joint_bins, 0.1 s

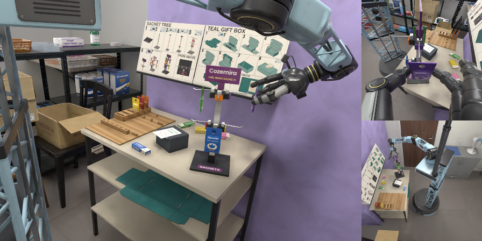R joints 36 100 75 53 -42 104 -35, 736 -17 316, -63 53 -56, 64 77 2, 52, tips 0 -40 176, 30 98 175, 0 36 178, -30 102 174. Torso joints 830. Base. Camera 112 -693 552, 39 84 -37, 92 -39 7

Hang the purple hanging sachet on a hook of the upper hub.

128 128 128 128 128 128 128 63 128 128 128 128 128 128 128 128 128 128 128 128 128 128 128 128
